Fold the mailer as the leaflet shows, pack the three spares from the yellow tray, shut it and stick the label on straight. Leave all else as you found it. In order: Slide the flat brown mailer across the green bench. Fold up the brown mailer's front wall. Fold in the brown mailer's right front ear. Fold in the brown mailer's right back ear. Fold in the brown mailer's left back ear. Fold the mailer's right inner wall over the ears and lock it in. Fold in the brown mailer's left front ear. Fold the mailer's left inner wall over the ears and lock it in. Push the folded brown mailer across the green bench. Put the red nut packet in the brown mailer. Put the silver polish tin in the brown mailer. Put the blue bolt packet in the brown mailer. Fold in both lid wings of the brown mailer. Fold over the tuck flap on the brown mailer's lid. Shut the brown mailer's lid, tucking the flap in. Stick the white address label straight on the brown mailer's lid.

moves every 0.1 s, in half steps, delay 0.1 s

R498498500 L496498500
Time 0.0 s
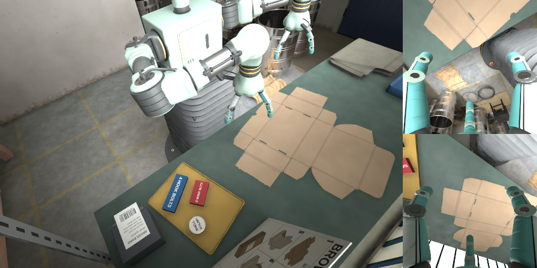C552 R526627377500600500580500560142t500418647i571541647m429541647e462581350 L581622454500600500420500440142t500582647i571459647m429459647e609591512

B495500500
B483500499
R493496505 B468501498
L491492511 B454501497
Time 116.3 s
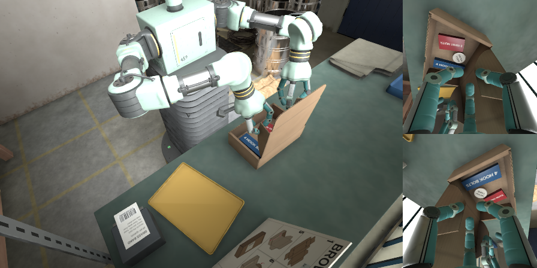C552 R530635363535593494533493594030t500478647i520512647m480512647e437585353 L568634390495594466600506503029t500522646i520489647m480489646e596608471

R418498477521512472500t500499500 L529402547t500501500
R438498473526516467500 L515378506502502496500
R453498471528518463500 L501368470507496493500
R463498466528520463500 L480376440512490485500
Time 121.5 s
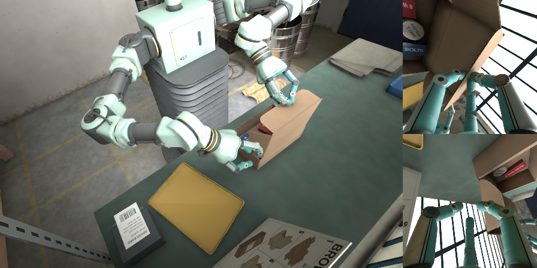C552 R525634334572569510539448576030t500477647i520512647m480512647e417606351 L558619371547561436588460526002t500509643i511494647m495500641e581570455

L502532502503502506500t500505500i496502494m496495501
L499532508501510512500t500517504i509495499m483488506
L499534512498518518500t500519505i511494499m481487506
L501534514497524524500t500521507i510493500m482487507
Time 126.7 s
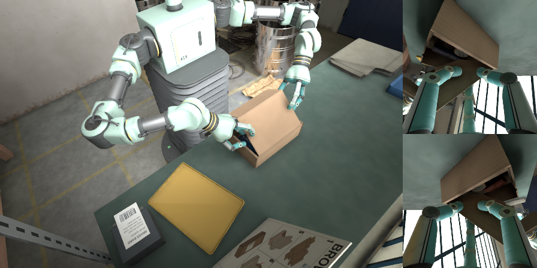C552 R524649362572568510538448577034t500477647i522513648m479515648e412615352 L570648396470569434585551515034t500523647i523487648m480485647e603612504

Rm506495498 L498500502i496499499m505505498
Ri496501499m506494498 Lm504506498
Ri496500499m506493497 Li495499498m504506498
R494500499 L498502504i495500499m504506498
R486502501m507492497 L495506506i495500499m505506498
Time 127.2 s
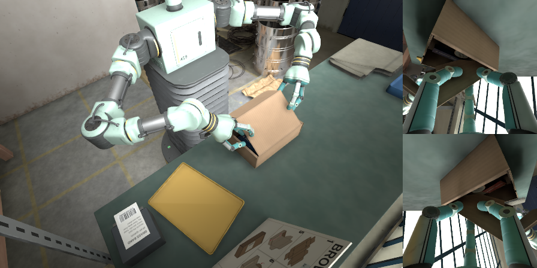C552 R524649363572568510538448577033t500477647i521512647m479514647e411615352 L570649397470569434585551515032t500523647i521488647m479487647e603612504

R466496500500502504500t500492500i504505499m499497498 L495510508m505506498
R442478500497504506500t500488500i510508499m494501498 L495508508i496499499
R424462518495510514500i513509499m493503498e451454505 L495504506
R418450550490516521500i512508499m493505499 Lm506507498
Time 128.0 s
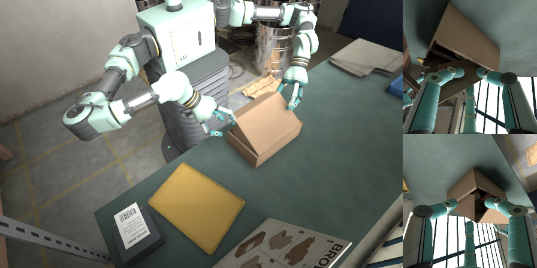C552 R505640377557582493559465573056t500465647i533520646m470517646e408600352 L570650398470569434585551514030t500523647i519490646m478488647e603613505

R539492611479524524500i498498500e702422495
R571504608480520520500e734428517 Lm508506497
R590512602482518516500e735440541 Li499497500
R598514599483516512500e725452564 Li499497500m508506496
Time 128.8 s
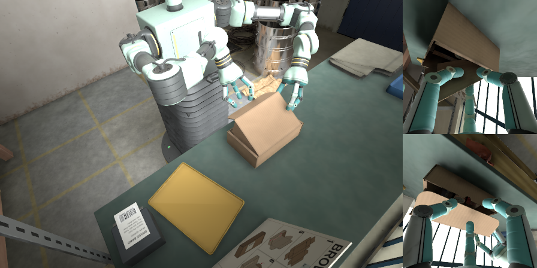C552 R530643408536587466577492563055t500465647i531518646m470518646e475584367 L570650398470569434585551514031t500523647i520489646m480488647e603613505

Li499497500m508507496
hold
hold
Lm509507496
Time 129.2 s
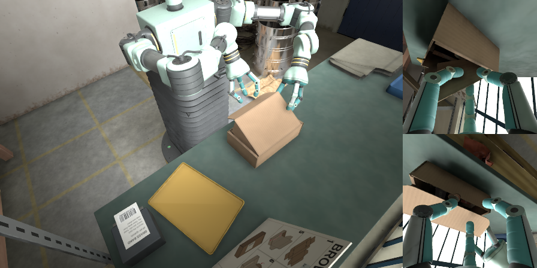C552 R532644411535586464578494562055t500465647i531518646m470518646e480584371 L570650397470569434585551514030t500523647i520489646m480489646e603613505

hold
Li499497501
R496498502 Lm508506497
R494498499
hold
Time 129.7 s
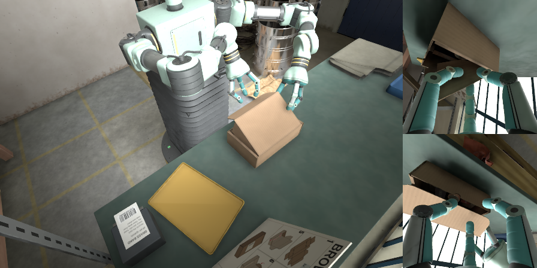C552 R533644411535586464578494562055t500465647i531518646m470518646e480584371 L570650398470569434585551514030t500523647i520489647m480489646e603613505

Lm508505497
hold
Li498497500
hold
R498498500
R500510498 Li498497499
R504522496
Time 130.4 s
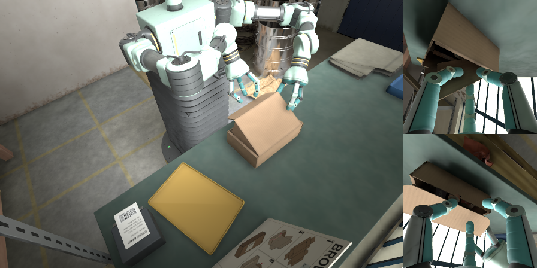C552 R532644411535586464578494562055t500465647i531518646m470518646e480585371 L570650398470569434585551514030t500523647i520488647m480489646e603613505

R507532493 Lm507504497
R509534489
R512532483
R512530479
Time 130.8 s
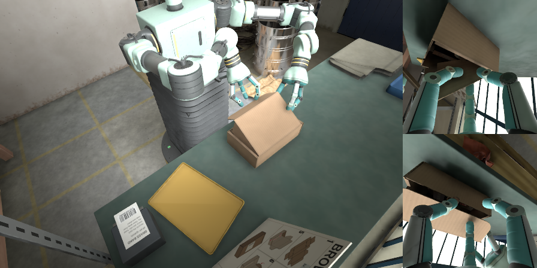C552 R534649410535586464578494562055t500465647i531518646m470517646e480589370 L570651398470569434585551515030t500523647i521488647m481489646e603613505

R517524474m499501501
R517520472 Li497497500m506504498
R515516475 L496500502
R510514485m498501501 L494504503
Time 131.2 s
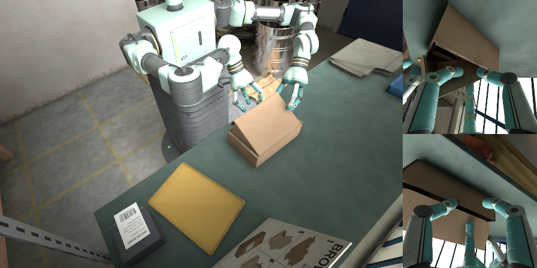C552 R537653406535586464578494562054t500465647i531518646m471518646e479592368 L570651398470569434585551515030t500523647i521488647m481489646e603613505

R503514494 L493510507
R498514500m496501501 L491512507m505503498
R496514502m495501501 L491516509
R496510504 L491516507
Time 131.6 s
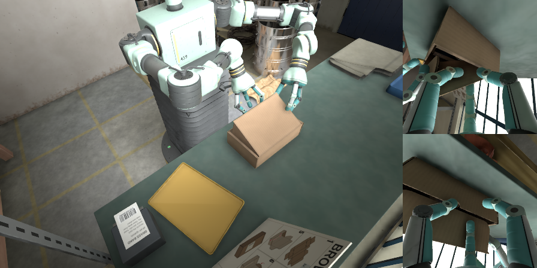C552 R537656405535586464578494562053t500465647i531518646m472518646e479594368 L569652398470569434585551515030t500523647i519489647m480489647e603614506

Rm493500501 L493514505
L494510503
Rm492500501 Li499497500
Lm509504497
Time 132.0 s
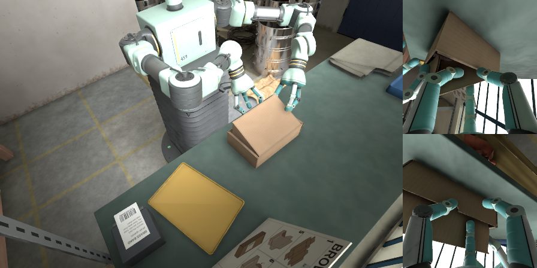C552 R537657405535586464578494562054t500465647i531518646m472518647e479595368 L569653399470568433585551514031t500523647i519489646m478488647e603615507

Rm492501500 Lm510504497
Rm492502500 Li500497500
Rm492502500 Lt500502499i502496500m509504496
R496484504506500503500m491502501 L494506501510506497500i503496500
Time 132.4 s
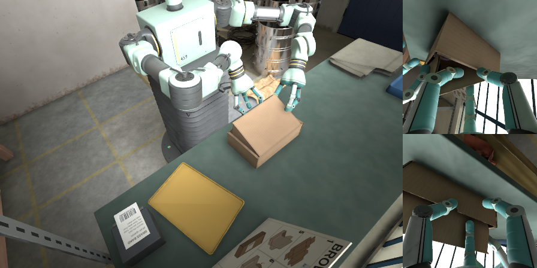C552 R537657405535586464578494562054t500465647i531518646m471517646e479595368 L569653399470568433585551514032t500524647i519489646m477487647e603615507

R489470509511500507500t500503500i498499500m496500501 L496506504521512492500i504495500
R468460501510494515500t500505500i496498500m502498501 L495504506529516489500t500503501i506494501m507503497
R441458484504484519500t500505500m504498500 L495502506534518487500t500503501i506494501m507502497
R417464465494474521500t500504500i496498500m505498500 L497498506534518485500t500505500i507494500m504501497
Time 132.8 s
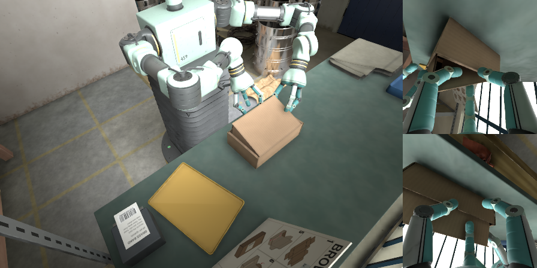C552 R534654406531590468577496563051t500468647i529517646m470516647e476592366 L569654400469575442587547514037t500526647i524486646m477487646e603611501

R405472450488466521500t500503499i497498499m504499498 L498494504536520486500t500503499i504495500m504502497
R398478435484464522500t500508498i491495498m509495497 L497494506536520486500t500505500i506494500m500500498
R393484424484462522500t500501500i499500500m501499500 L500494504536520486500m500500499
R392488416486464521500t500504499i496497499m505497499 L500494504534518485500t500505500i506494500m497499499
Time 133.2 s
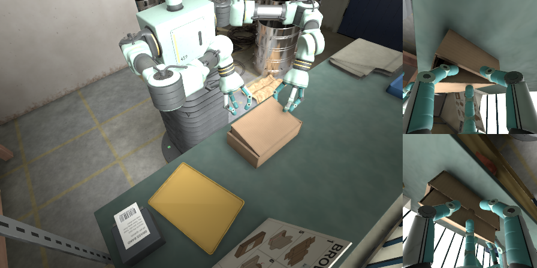C552 R519649397526591467564509576037t500474646i523514645m477513645e461585359 L569654401470587461592537513047t500531646i530482646m475485645e602604491

R391490410486466519500t500496501i503501501m497502501 L500496504532514483500m497499500
R393492406488468519500i502501501m498501501 L496498504532512479500m497499500
R395494405488468517500e343482479 L494502503533508471500t500501500i500500501m498499501
R397496405488470515500 L492504503534504465500i497504500
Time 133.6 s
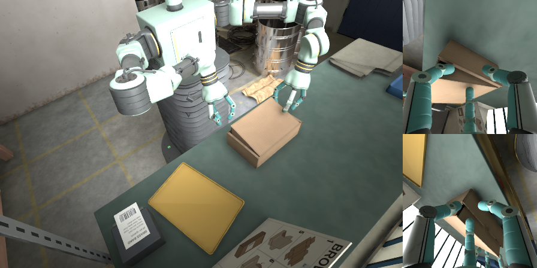C552 R502648382523591465546521586040t500472646i524514646m476514646e436582353 L570654402476595480596526511057t500535646i535477646m471483645e600597481

R398500403486470515500 L492508501532502461500m499499502
R398500403487470513500 L492512499534502461500i497504500m499498502
R398502403485470512500 L492516497538502466500i498502500
R398502403485472510500 L494512497531502475500
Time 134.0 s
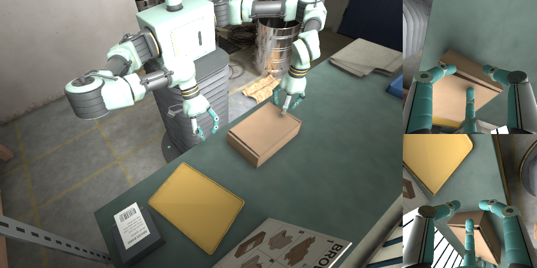C552 R485648366522590463529530591041t500471646i525514647m475514647e409582354 L569655403496600498599505512056t500535646i532481646m469484646e594589468

R400504403483472510500e349520540
R400504403483472510500 Lm500497502
R399504407481470510500 Lm499496502
R397504411481470510500 Li498501500m499495503
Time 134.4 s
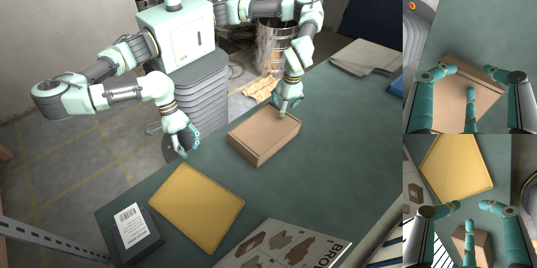C552 R468649349524588459512540591041t500471646i525514647m475514647e384587361 L569655402504600508599495511054t500535646i532482647m470485645e591586463

R395504412479470510500 Lm498495503
R390504414477470510500
R388506416475468509500 Lm498495503
R384506421473466509500 Li501499500m497494503
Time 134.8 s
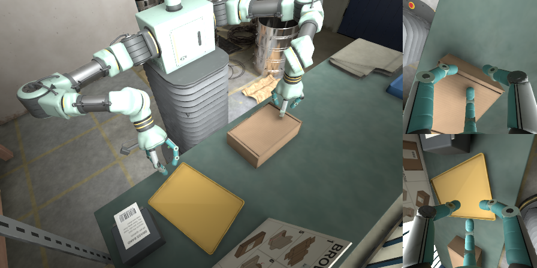C552 R451650334527584453494550586041t500471646i525514647m475514647e364596374 L569655402504600508599495511053t500535646i530483646m470484645e591586463

R383504427473466509500
R384504437471464511500 Lm497494503
R387504448470464513500e436558590
R388506458471466511500e444554589 Lm496493503
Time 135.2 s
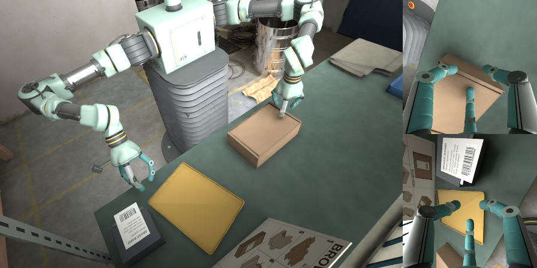C552 R432651322533578447475561575041t500471646i525514647m475514647e350606389 L569655402504600508599495512054t500535646i531482646m470484646e591586463

R391508468473470509500e455552584
R416508479481480506500 Lm496493503
L499514506
Lm495492504
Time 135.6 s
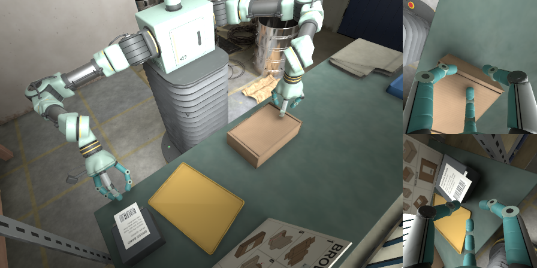C552 R416653316538572442462569561041t500471646i525514647m475514647e344613401 L569655402504600507599495512054t500535646i531482646m470483646e591586463

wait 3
Lm494492503
Lm494491503
R504496502 Lm493491503
hold
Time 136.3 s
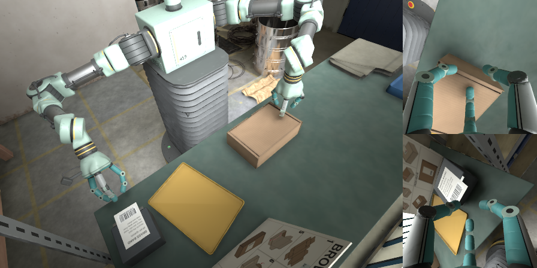C552 R415653316538572442461569561041t500471646i525514647m475514647e344613401 L569655402504600507599495512054t500535646i531482646m471483647e591586463

L499516506
Lm492491502
Lm492490502
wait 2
R518514486494500497500 Lm492490503
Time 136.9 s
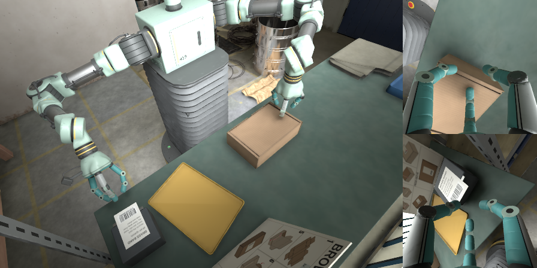C552 R415653316538572442461569561041t500471646i525514647m475514647e344613401 L569655402504600507599495512054t500535646i531482646m470483646e591586463

R531528471490500495500
R538534460489500493500
R536526460t500504500i497498500m503499500 Lm492490503
R530514463494500497500t500503499i496498499m504498499e523470456
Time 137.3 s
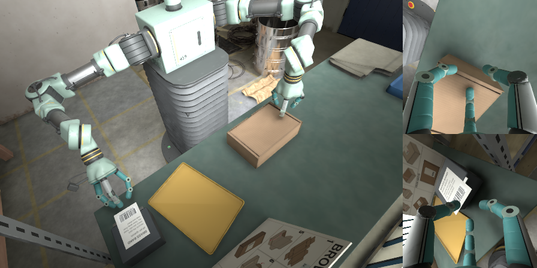C552 R420658310540568439463573557041t500472646i525514647m475514647e347611396 L569655402504600507599495512055t500535646i531482646m470482646e591586463

R525506468t500503500i497499500m503499500
R523500472i498499499m502499499
R521498474t500504499i495497498m505497498 Lm491490504
R514494481t500504500i497498500m503498500
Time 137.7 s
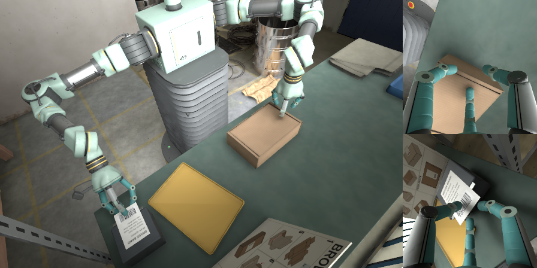C552 R424659305540567438463574556033t500475646i521512646m479512646e350607389 L569655402504600507599495512055t500535646i531482646m470482646e591586463

R509490491t500504500
R502490498t500503501i499499502m501499502
Rt500504501i498498501m503498501 Lm490490503
Rt500504500i497498500m504498500
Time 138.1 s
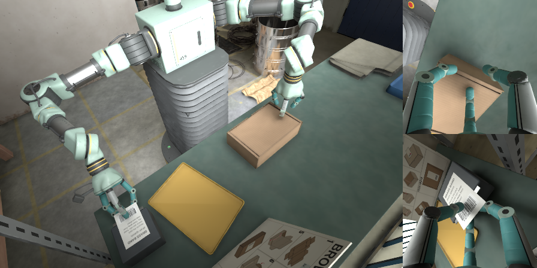C552 R425658303540567438463574556026t500480647i518511647m482511647e351606388 L569655402504600507599495512054t500535646i531482646m470483646e591586463

Rt500505500i495497500m505497500
Rt500505500i495498500m505497500 Lm489489503
Rt500505500i496498500m504497500
Rt500505500i495497500m505497500
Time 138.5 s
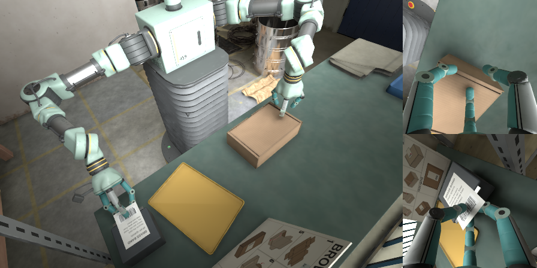C552 R425658303540567438463574556014t500486647i514508647m487507647e351606388 L569655402504600507599495512055t500535646i531482646m470483646e591586463

Rt500505500i495497500m505497500
Rt500501500m505497500
Ri495497499m500500499
Rt500504498i496497497m505497497
